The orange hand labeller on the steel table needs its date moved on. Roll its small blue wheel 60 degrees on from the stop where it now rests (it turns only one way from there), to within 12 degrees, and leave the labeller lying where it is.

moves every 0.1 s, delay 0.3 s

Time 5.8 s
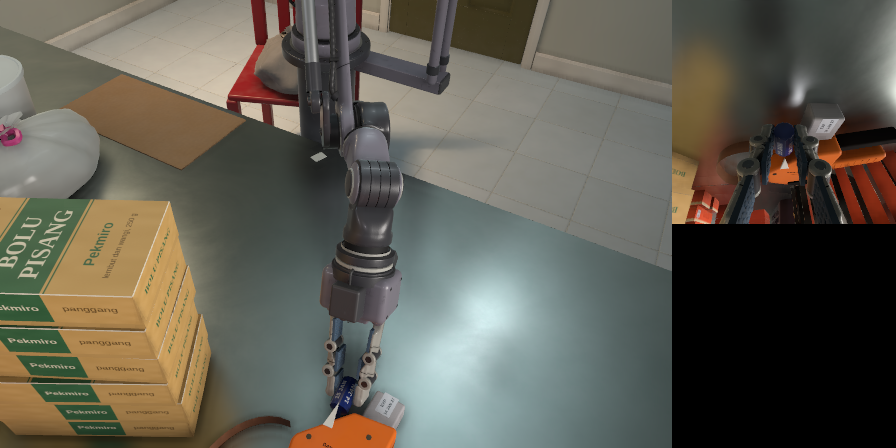C545 R509638324487588455591492459021

R501500499507500515500
R501500499506500512500
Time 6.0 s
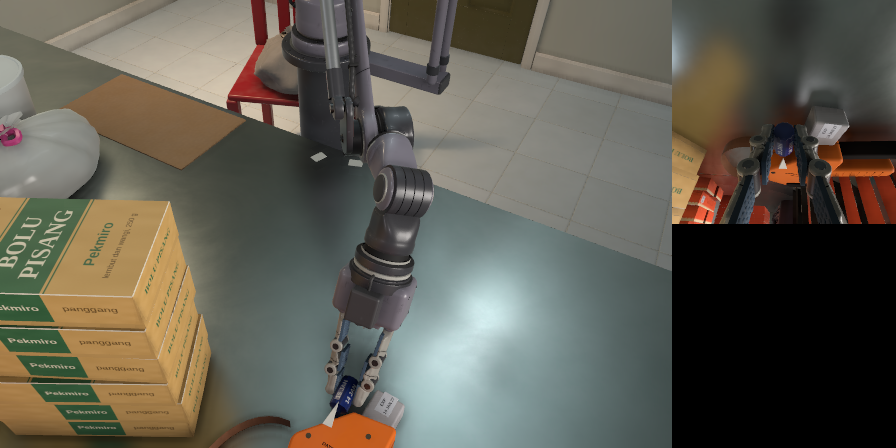C545 R509638324476588460591507459021

R501500500504499508500
R501500500
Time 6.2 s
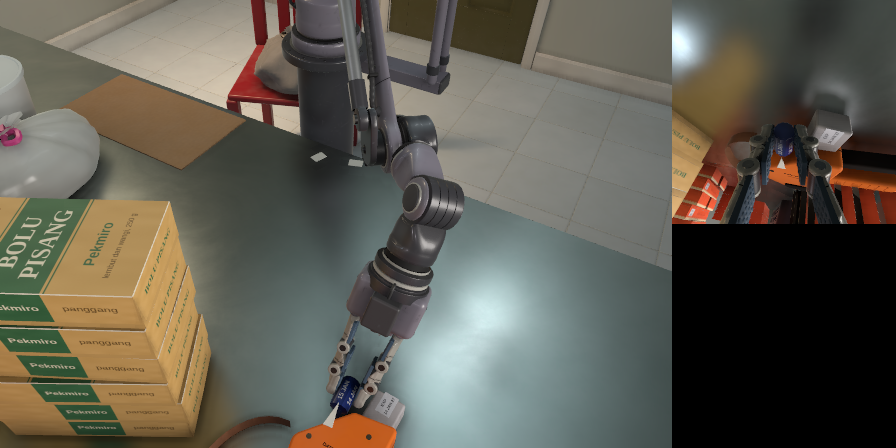C545 R510638324464586465589521460021

hold
hold
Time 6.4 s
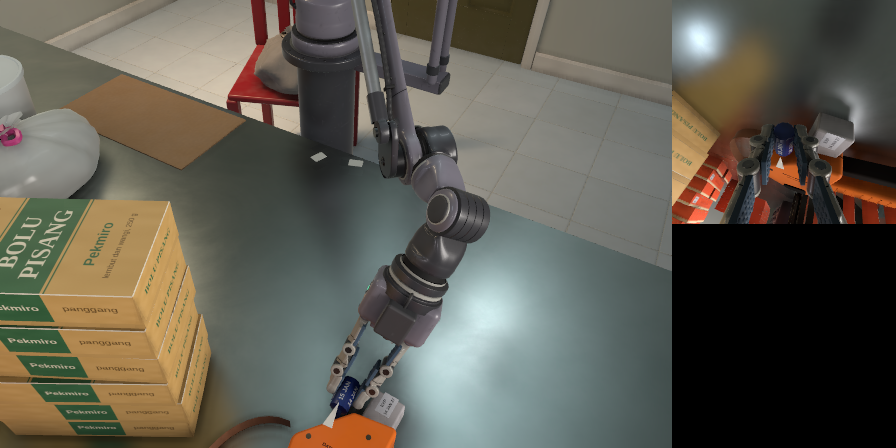C545 R510638324456584469587531461021

R500500500500500500510
R500500500500500500506
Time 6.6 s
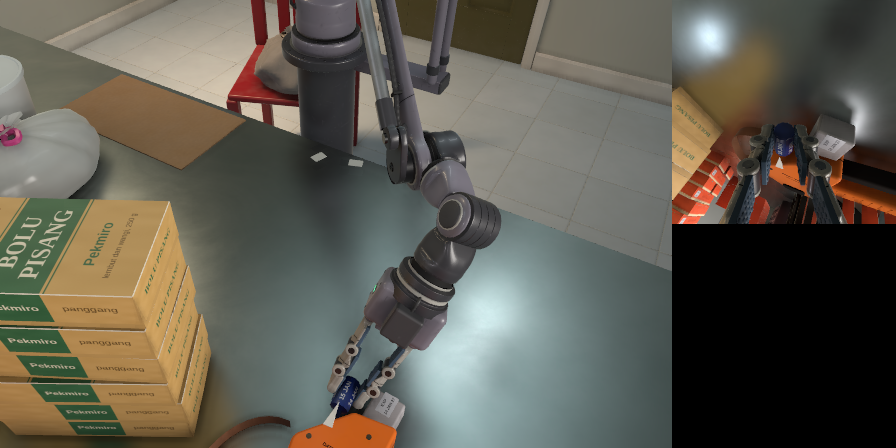C545 R510638324453583470586534461021

hold
hold
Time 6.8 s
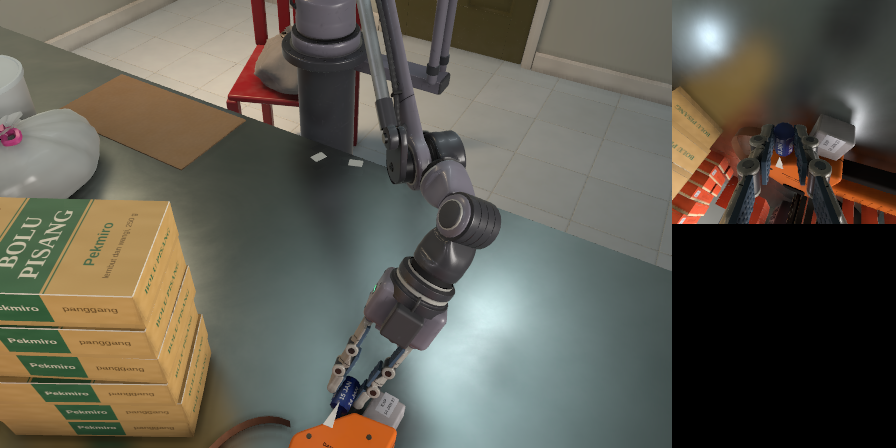C545 R510638324453583470586534461021

R501499500
R503494502
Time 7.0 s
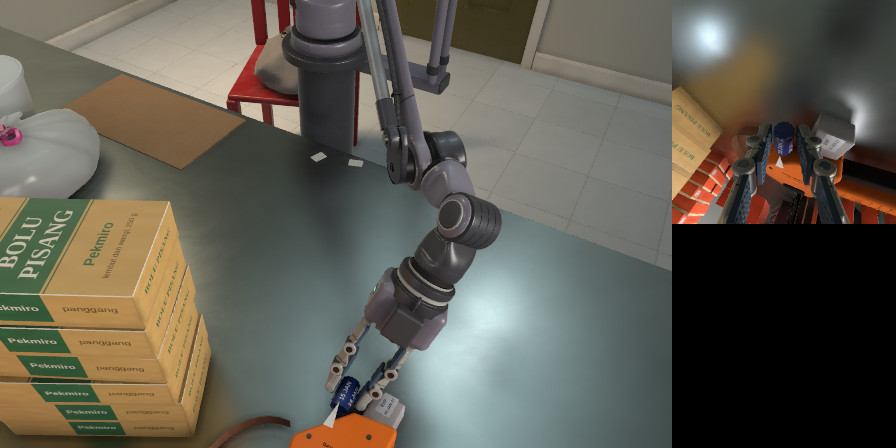C545 R510638324453583470586534461027

R507487505
R512478508
R517471511500500500540
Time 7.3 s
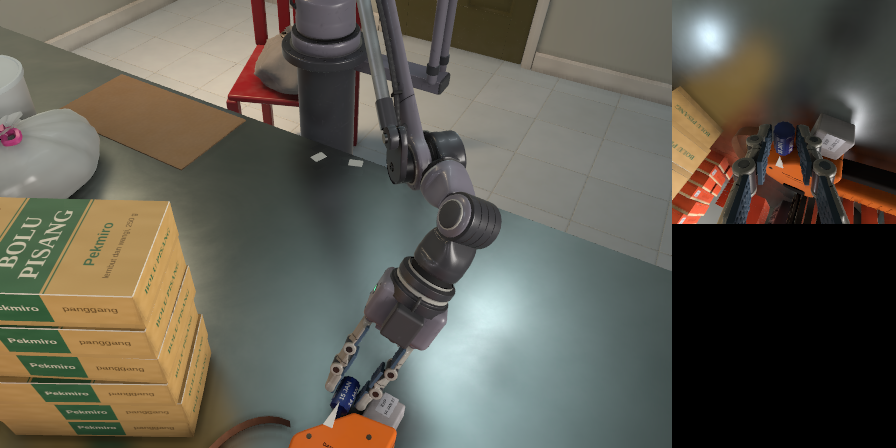C545 R510638324453583470586534461027

R518469512500500500540
R517470511500500500540
